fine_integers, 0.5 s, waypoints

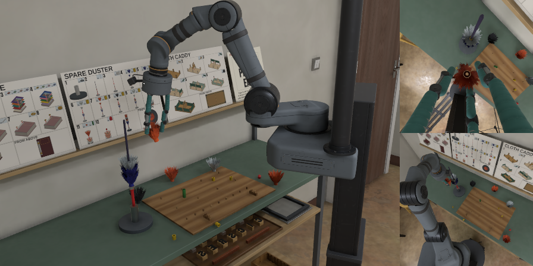R 581 140 430, 20 2 -98, 84 -52 16, 54. Base. Camera -136 1270 888, 40 -85 -35, -91 -41 -4
58056,13978,42966,26555,15042,2800,5381,0,0,0

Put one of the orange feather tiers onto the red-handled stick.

61572,14469,50395,28810,6705,4169,3926,11,-7,-1
